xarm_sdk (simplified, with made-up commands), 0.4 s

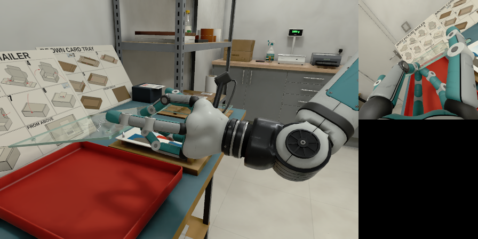R 608 506 174, 99 10 4, 4 0 -100, 3, tips 0 -7 145, 90 -29 145, 6 9 144, -6 9 144, -90 -29 144. Base. Camera 360 818 315, 47 -81 -34, -86 -51 3
arm.set_servo_cartesian([608.4, 506.3, 173.7, -87.6, -0.3, -84.4])
arm.set_gripper_position(15)
arm.move_thumb(0.0, -6.8, 145.4)
arm.move_index(89.5, -28.6, 145.4)
arm.move_middle(6.0, 8.8, 143.6)
arm.move_ring(-6.1, 8.8, 143.7)
arm.move_little(-89.6, -29.2, 144.5)
base.move(0.0, 0.0, 0.0)

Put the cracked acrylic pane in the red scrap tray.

arm.set_servo_cartesian([614.0, 550.0, 177.0, -87.4, 0.0, -83.9])
arm.set_gripper_position(106)
arm.move_thumb(0.0, 25.2, 115.5)
arm.move_index(89.5, -28.5, 145.5)
arm.move_middle(2.0, -14.2, 128.6)
arm.move_ring(-3.1, -14.2, 128.6)
arm.move_little(-89.3, -29.1, 144.6)
base.move(0.3, 0.0, 0.0)
